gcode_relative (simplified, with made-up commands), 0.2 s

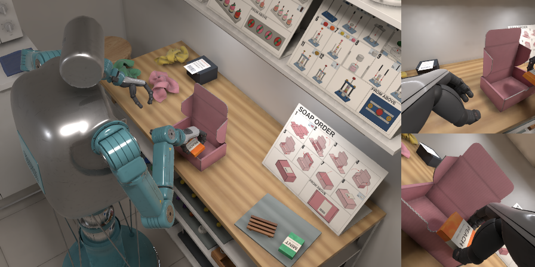R 421 -85 909, 24 -3 -97, 96 12 24, 51, tips 15 14 124, 21 80 125, 4 80 125. L 374 210 943, 1 -62 -79, -100 -2 0, 29, tips 15 -25 125, 21 -69 125, 4 -69 125. Base. Camera -255 -1020 2170, 42 56 -72, 81 -58 2

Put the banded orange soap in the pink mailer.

T1 G91 G1 X9.7 Y45.0 Z-1.2 A-1.0 B2.2 C-0.6 S36.1
T2 G91 G1 X0.0 Y0.0 Z0.0 A0.0 B0.0 C0.0 S28.6
